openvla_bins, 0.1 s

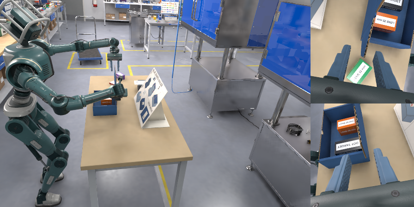R -243 -53 1437, -21 10 97, 98 -4 22, 37. L -309 -261 1749, 4 100 3, -98 4 -20, 38. Base. Camera 1686, 7 -87 -48

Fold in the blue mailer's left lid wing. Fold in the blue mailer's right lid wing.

128 128 130 128 128 128 87 128 130 128 128 128 128 88 128 128 128
